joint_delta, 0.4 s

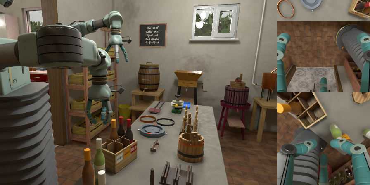R joints 99 35 -102 115 -115 96 -21, 430 -139 261, 1 1 -100, -33 -94 -1, 33, tips 0 -24 147, 21 12 146, -21 12 147. L joints 122 38 -106 76 -111 125 -98, 530 281 480, 1 0 -100, 0 -100 0, 142, tips 0 82 147, 71 -41 147, -71 -41 147. Torso joints 411. Base. Camera 432 -874 536, 20 96 -22, 98 -20 2

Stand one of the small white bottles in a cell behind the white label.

R503503502516497502512501t500500500i500500500m500500500 L506510504521500501512500 B504500501
